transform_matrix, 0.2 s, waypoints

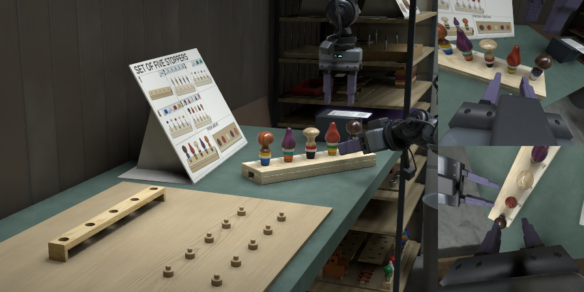R 384 -169 164, 0 0 -100, 98 -19 0, 45. L 352 -99 63, 70 -61 -36, -66 -75 0, 43. Base. Camera 370 1478 439, 18 -96 -23, -98 -18 -1
right matrix: 0.190 0.982 0.000 0.384 0.982 -0.190 -0.001 -0.169 -0.001 0.000 -1.000 0.164; gripper: 0.045
left matrix: 0.267 -0.660 0.703 0.352 -0.239 -0.752 -0.615 -0.099 0.934 -0.004 -0.358 0.063; gripper: 0.043
base: 0.000 0.000 0.000

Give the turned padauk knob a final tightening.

right matrix: -0.243 0.970 0.001 0.387 0.970 0.243 -0.001 -0.160 -0.001 0.001 -1.000 0.157
left matrix: 0.267 -0.660 0.702 0.351 -0.240 -0.751 -0.615 -0.100 0.933 -0.004 -0.359 0.063
